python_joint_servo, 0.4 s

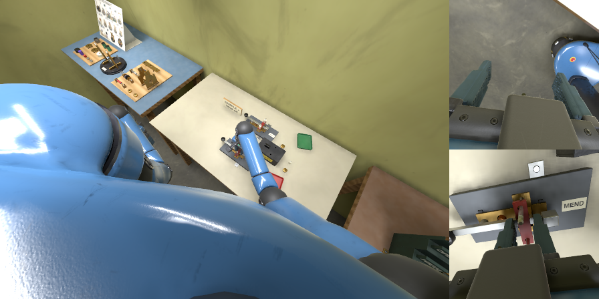R joints -38 22 74 0 -96 55, 466 82 63, 0 0 -100, -30 -96 0, 28. L joints 60 15 95 0 -110 -60, 300 596 123, 0 0 -100, 0 -100 0, 94. Torso joints 801. Base. Camera 87 23 855, 40 16 -90, 38 -93 0
right.servo_j([-0.656, 0.377, 1.294, 0.000, -1.672, 0.956])
right.gripper.move(0.028)
left.servo_j([1.047, 0.258, 1.658, 0.000, -1.916, -1.046])
left.gripper.move(0.094)
torso.move(0.801)
base.move(0.000, 0.000, 0.000)

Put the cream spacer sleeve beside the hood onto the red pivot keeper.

right.servo_j([-0.657, 0.374, 1.336, 0.000, -1.711, 0.957])
